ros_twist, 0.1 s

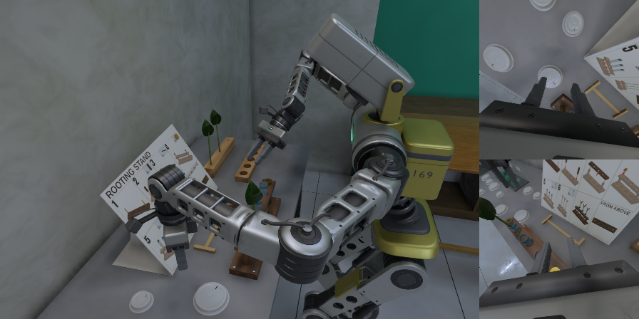R 398 21 204, 48 61 -62, 80 -61 2, 32. L 474 410 155, 0 0 -100, 49 -87 0, 48. Base. Camera 171 854 722, 27 -81 -52, -96 -29 -4

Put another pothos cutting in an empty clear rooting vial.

right_twist: {linear: {x: 0.082, y: -0.216, z: 0.055}, angular: {x: -0.04, y: 0.00, z: 0.07}}
right_gripper: {position: 0.032}
left_twist: {linear: {x: 0.000, y: 0.000, z: 0.000}, angular: {x: 0.00, y: 0.00, z: 0.00}}
left_gripper: {position: 0.048}
cmd_vel: {linear: {x: 0.000, y: 0.000}, angular: {z: 0.00}}
